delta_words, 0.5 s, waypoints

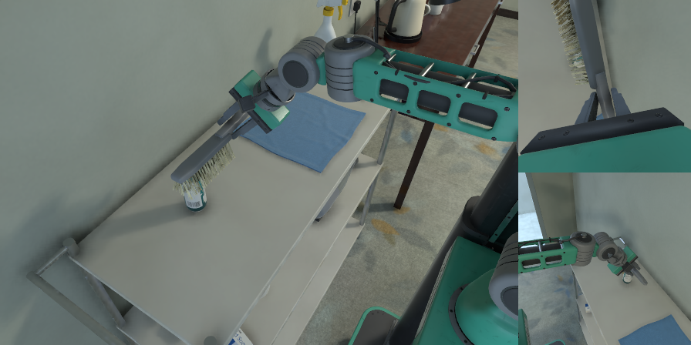R -70 549 664, -55 77 33, -66 -64 39, 30. Camera 767, -1 72 69, 100 1 0

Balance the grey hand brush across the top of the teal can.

R left 51 down 13 away 23 tipaway 1 close 30
